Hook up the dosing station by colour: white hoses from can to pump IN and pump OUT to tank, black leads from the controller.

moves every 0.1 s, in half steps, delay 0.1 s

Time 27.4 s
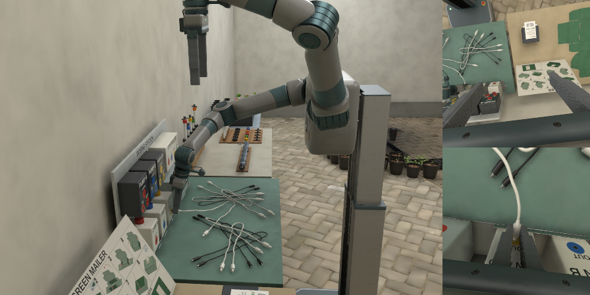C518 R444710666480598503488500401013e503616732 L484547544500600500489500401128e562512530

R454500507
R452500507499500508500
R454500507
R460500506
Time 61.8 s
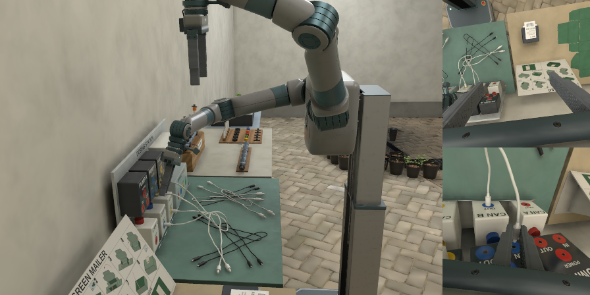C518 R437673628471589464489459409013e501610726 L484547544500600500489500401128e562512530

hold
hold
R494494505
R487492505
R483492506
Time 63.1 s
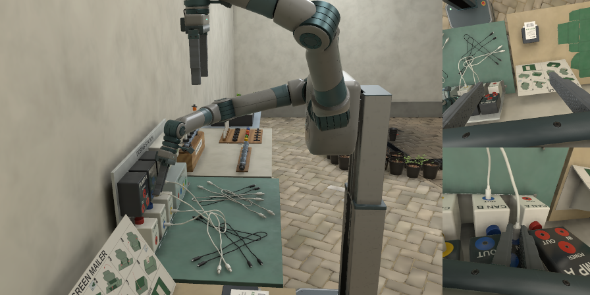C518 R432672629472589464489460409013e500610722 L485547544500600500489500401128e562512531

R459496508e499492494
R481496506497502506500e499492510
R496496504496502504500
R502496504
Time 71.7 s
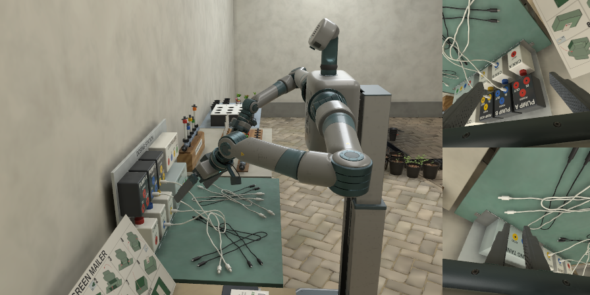C518 R502676769449581471549500413025e606592827 L472643569448573544435500424128e579600495

hold
hold
hold
L504496500
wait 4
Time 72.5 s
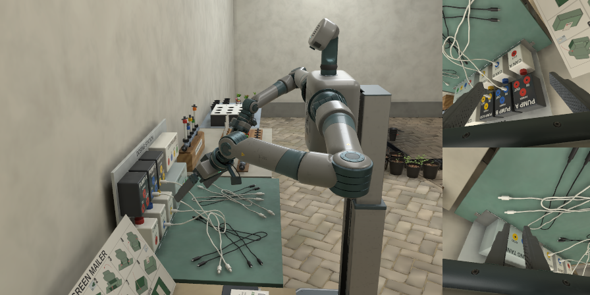C518 R502676769449581471549500413025e606592827 L472643569448573544435500424128e579601495

hold
Le496510502
Le494520505
Le498530504
L506506499500492498460e497534506
L510522499497474494460e498528504
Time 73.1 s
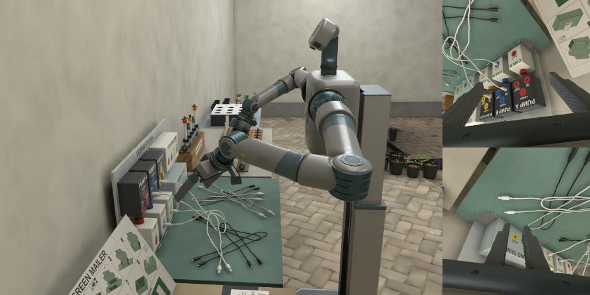C518 R502676769449581471549500413025e606592827 L472643569448573544435500424128e579604495

L514540497495454492460e491522507
L518550498493440491460e483530508
L520554498495434490460e467540516
L522554498497430488475e454550519
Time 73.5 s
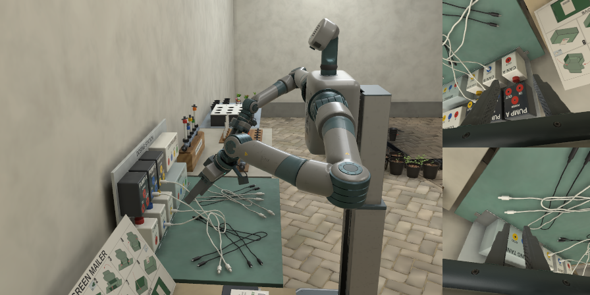C518 R502676769449581472549500413025e606592827 L473649569443576531453500412050e578609496

L524556495497428488500e441578532
L526558495499426488500e435612551
L528564497500420486500e423638573
L532568501502416484500
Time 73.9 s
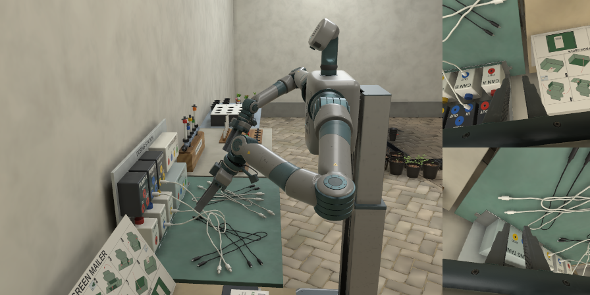C518 R502676769450581471549500413025e606592827 L477659568441581505492500400025e570621501

L536570502502412484500e415614588
L539572504504412483500e418576575
L541572504506412483500e424544560
L541574506508412485500e426504538
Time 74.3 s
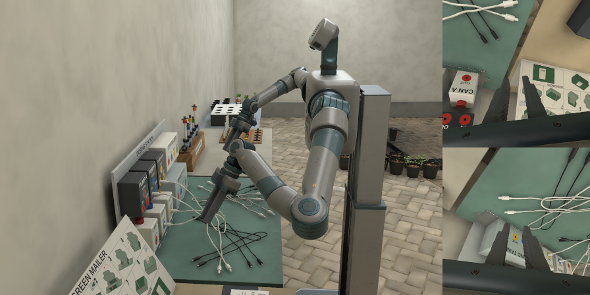C518 R502676769449581472549500413025e606592827 L482671569453586480540501408025e557640514

L543572507511410487500e426474522
L543572505513410489500e437464513
L543574507515410490500e455480513
L543574509515410492500e471496515
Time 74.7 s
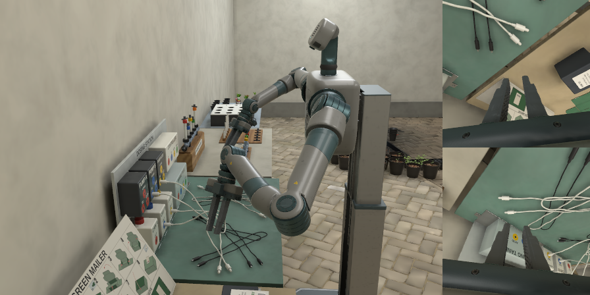C518 R502676770449581471549500413025e606592827 L489683570474590466580500440025e545639519

L544574513517412494500e481498510
L542572516518412496500e488494503
L540572516518412500500e500500500
L536572516516416500500e514516500
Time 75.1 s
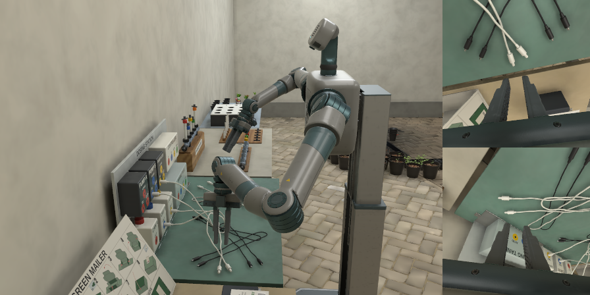C518 R502676769450581471549500413025e606592827 L495696572496594467599500487025e541638521

L530574513514428502500
L521564510510448503500
L513540505506470503500
L506518501
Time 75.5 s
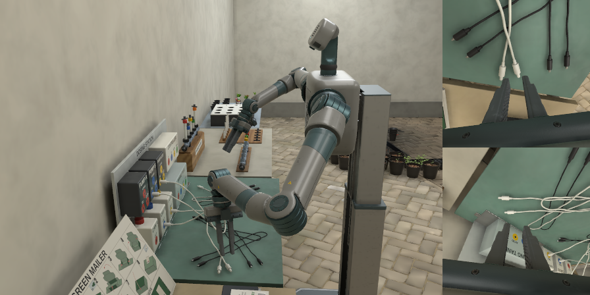C518 R502676769449581471549500413025e606592827 L500708574508597475595500530025e544642521

hold
hold
L502498500500500500500
L502500500500500500497
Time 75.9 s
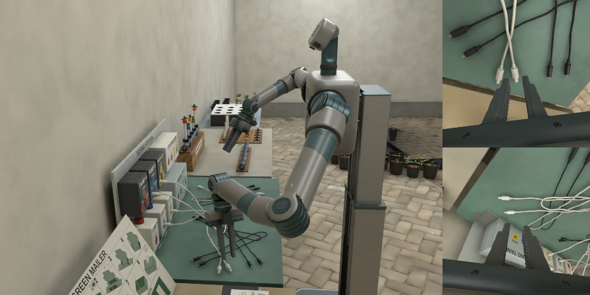C518 R502676769449581471549500413025e606592827 L501711575508597477593500536025e546643521

L502516500
L502538502
L502550502
L500552502
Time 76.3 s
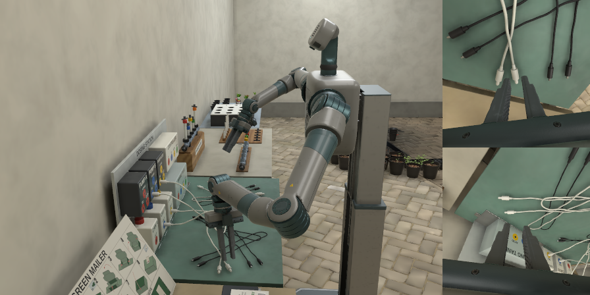C518 R502676769449581471549500413025e606592827 L501713575509597477593500536022e546644522

L500540500
L502530500
L502516500
hold
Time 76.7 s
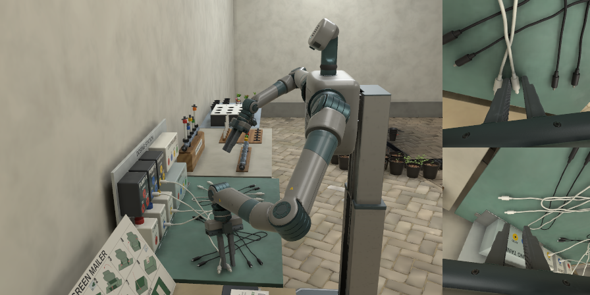C518 R502676769449581471549500413025e606592827 L501721575509597477593500536022e547647524

hold
hold
L502500500500500500478
hold
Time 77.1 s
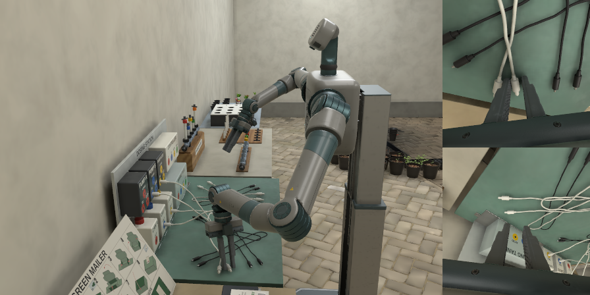C518 R502676769449581471549500413025e606592827 L501722575509597477593500536022e547647524

hold
hold
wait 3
L496466500500504500500
L488432503500512500500
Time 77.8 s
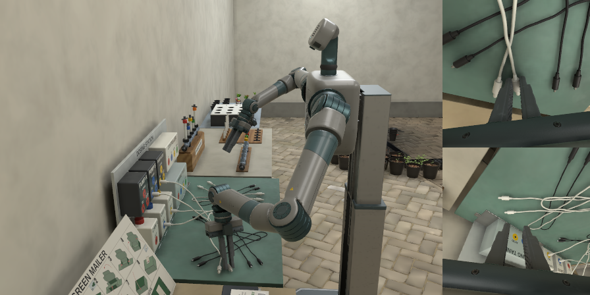C518 R502676769449581471549500413025e606592827 L501722575509597477593500535013e547647524

L467404514500536500500e458462499
L446398524500560500500
L429406534500580500500
L420418539500590500500
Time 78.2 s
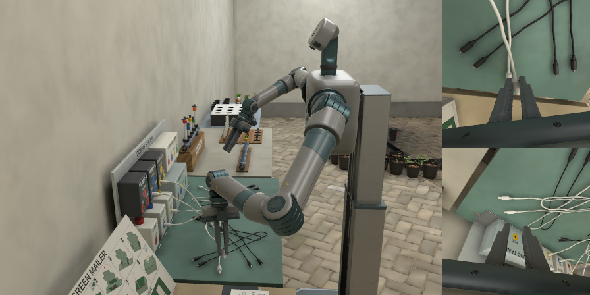C518 R502676769449581471549500413025e606592827 L495707578503597476599500513013e542642524

L416430541500594500500
L416438543500596500500
L416446543500596500500
L416454543502596500500e453460515
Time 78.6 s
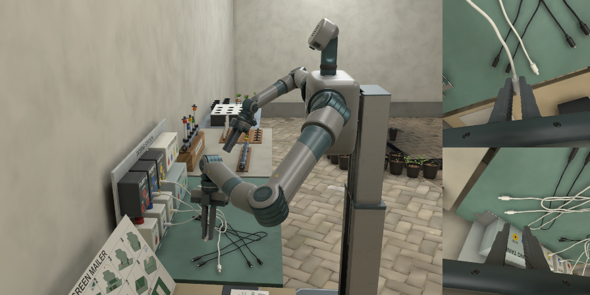C518 R502676769450581471549500413025e606592827 L481695585490597478592500460013e532637527

L416462543502596500500e457460515
L416472545502596500500e461464514
L419480547500596502500
L419486547500596502500
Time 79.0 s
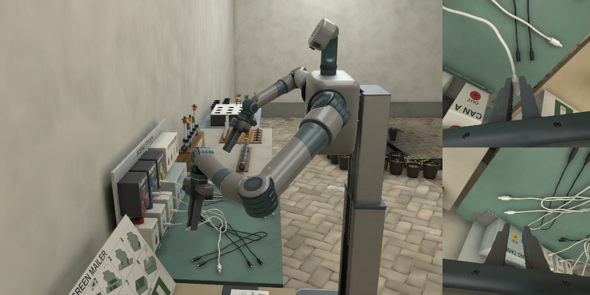C518 R502676769449581471549500413025e606592827 L466690593481597486557500418013e524630529

L419496547500596502500
L420506545500592502500
L431540536500574502500
L444570526502552502500
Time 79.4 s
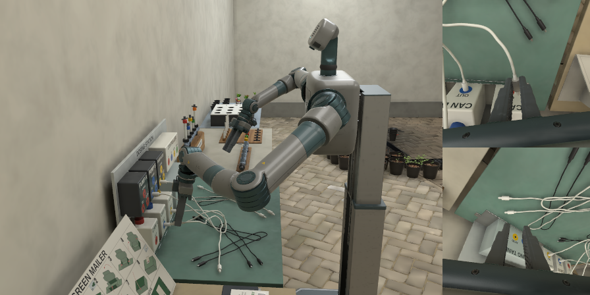C518 R502676770449581471549500413025e606592827 L453690601476597498506500400013e519627533

L457586515500530500500
L467586508
L474576503e493528529
L478566502e495524525
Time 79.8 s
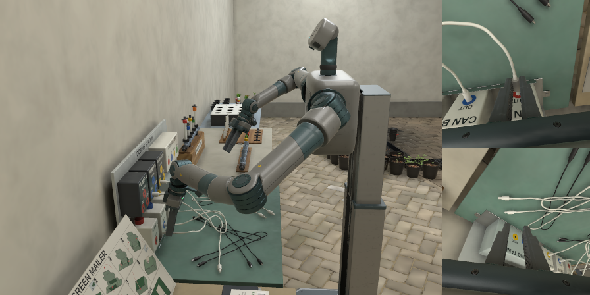C518 R502676769449581471549500413025e606592827 L445703604477597503488500401013e517631538

L486544500
hold
hold
hold
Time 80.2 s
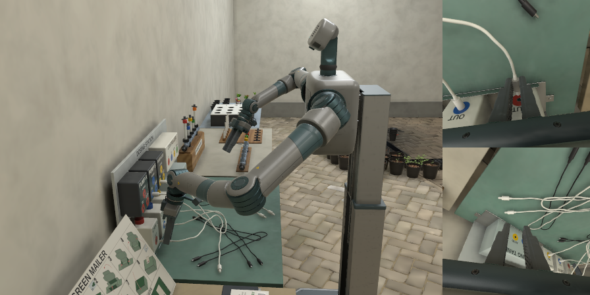C518 R502676770450581471549500413025e607592827 L442710604477597503488500401013e516634541

hold
L494496501
L484496502
L480496502
L482498500
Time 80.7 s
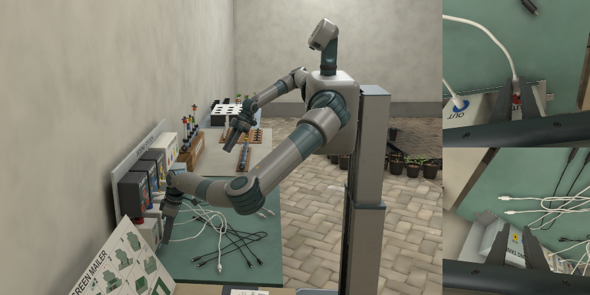C518 R502676770449581471549500413025e607592827 L441710604477597503488500401013e516634542

L486498500
L484496500500500502500
L476496503500500504500
L464498504501500508500
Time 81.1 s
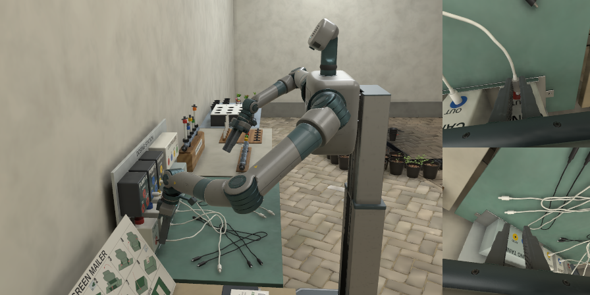C518 R502676769449581471549500413025e606592827 L438710605477597503488500401013e514634543

L458498504
L456498503503500508500
L462498502
L466498502
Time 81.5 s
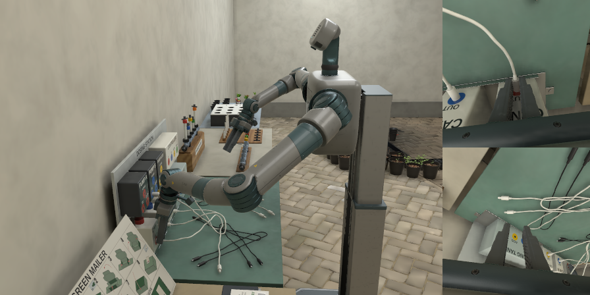C518 R503676769449581471550500413025e606592827 L436710605476597503488500401013e513634546

L482498500501500506500
L496498498500500502500
L504498498
L506498499
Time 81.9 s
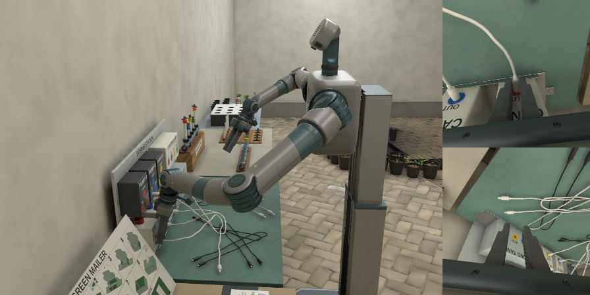C518 R502676769449581471549500413025e606592827 L436710605477597503488500401013e513634546

L506498499
hold
hold
hold
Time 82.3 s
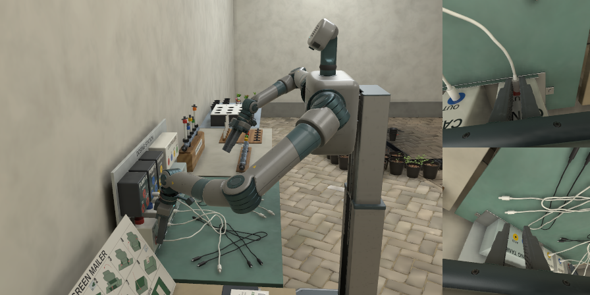C518 R502676770449581471549500413025e606592827 L436710605476597502488500401013e513634545

hold
L504498500500500500512
hold
hold
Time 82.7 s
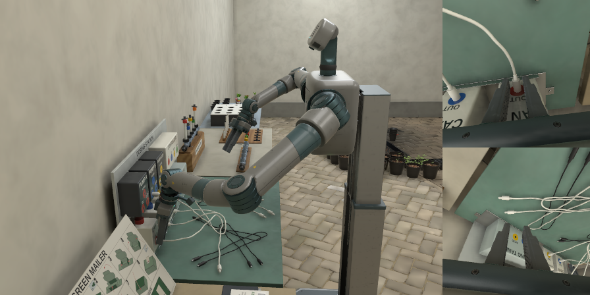C518 R502676770449581471549500413025e607592827 L436710605476597503488500401025e514634545

hold
L504494498
L516468496
L528436495
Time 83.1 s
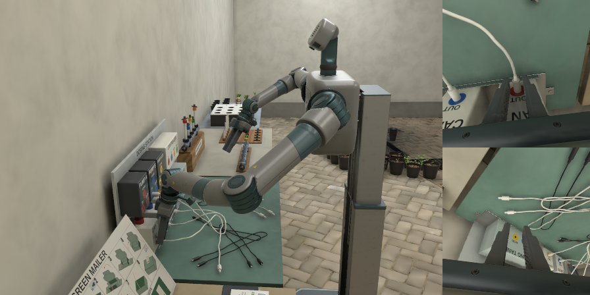C518 R502676770449581471549500413025e607592827 L436710605476597502488500401025e514634545

L538400494e504456463
L545382491502496500500e502446462
L558386478502476498500
L575404466500452498500
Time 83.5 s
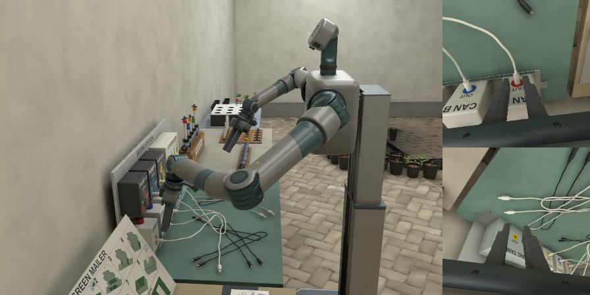C518 R502676769449581471549500413025e607592827 L442694604475597503490500401025e515629539

L585440453500428498500
L591472444500414498500
L592500440500408500500
L594518440500404500500
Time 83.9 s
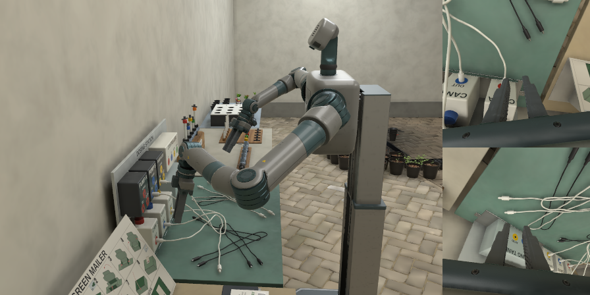C518 R502676770449581471549500413025e606592827 L456684596477597493529500404025e519625532

L594532440500404500500
L594542442500404498500e540528478
L594554442500404498500
L594566442500404498500
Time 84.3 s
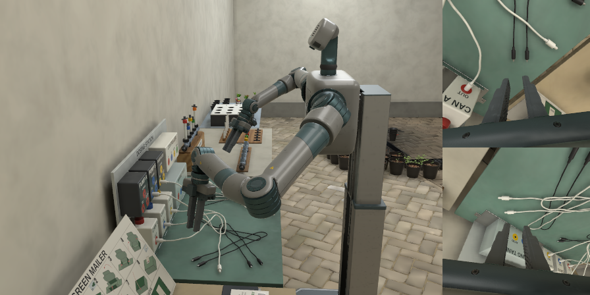C518 R502676769449581471549500413025e606592827 L471690587484597482575500434025e526630527

L597574443500404500500
L593580446498408500500
L582580455498420500500
L563574465500438500500
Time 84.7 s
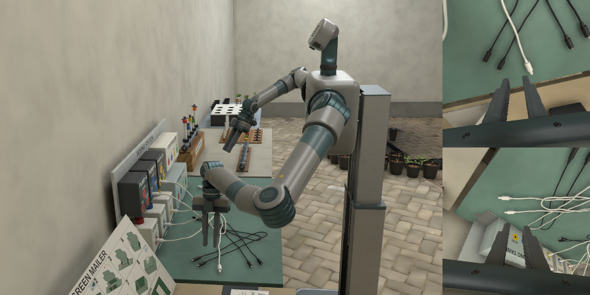C518 R502676769449581471549500413025e606592827 L487702578496597476599500483025e536636523

L540552478500462500500
hold
hold
hold
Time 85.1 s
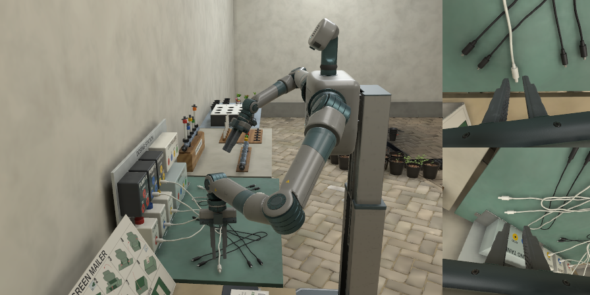C518 R502676769449581471549500413025e606592827 L493711574501597476600500505025e542640521

hold
L500520500
L500540502e497512510
L500554502
L498550502
